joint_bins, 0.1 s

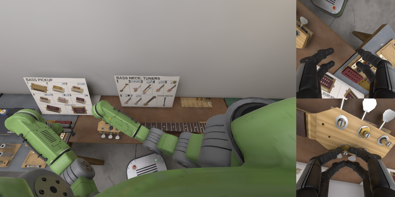R joints -46 11 24 71 132 120 91, 450 140 63, 20 1 -98, -5 100 0, 13, tips 19 -15 146, 18 14 146, -18 5 143, -18 -5 143. L joints 35 -27 75 62 123 144 21, 385 411 135, 0 0 -100, -39 92 0, 55, tips 19 36 147, 18 -36 147, -18 -36 147, -18 35 147. Torso joints 839. Base. Head -16 57. Camera 99 -18 793, 52 -15 -84, -28 -96 0

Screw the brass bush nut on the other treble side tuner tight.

127 136 124 122 117 140 166 0 128 127 128 128 129 129 128 128 128 128 127 128 128 128 128 128 128 128 128 112 128 128 128 128 128 128 128 128 128 128 128 128 128 128 128 128 128 128
